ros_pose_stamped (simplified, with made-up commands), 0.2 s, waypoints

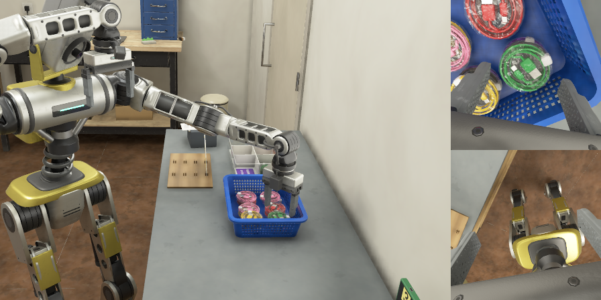R 278 22 419, 0 0 -100, 0 -100 0, 110. L 590 379 79, 0 0 -100, 100 7 0, 77. Base. Camera 1290 -627 805, -62 67 -41, 72 69 4
right_pose: {position: {x: 0.2782, y: 0.0223, z: 0.4193}, orientation: {x: -1.000, y: 0.000, z: 0.000, w: 0.000}}
right_gripper: {position: 0.1100}
left_pose: {position: {x: 0.5898, y: 0.3790, z: 0.0791}, orientation: {x: -0.681, y: -0.733, z: 0.000, w: 0.001}}
left_gripper: {position: 0.0768}
base: {forward: 0.0000, left: 0.0000, turn_left: 0.000}

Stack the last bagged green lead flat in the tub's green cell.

right_pose: {position: {x: 0.2781, y: 0.0223, z: 0.4194}, orientation: {x: -1.000, y: 0.000, z: 0.000, w: 0.000}}
left_pose: {position: {x: 0.5894, y: 0.3793, z: 0.0568}, orientation: {x: -0.681, y: -0.733, z: 0.000, w: 0.001}}
left_gripper: {position: 0.0774}
base: {forward: -0.0002, left: 0.0000, turn_left: 0.000}
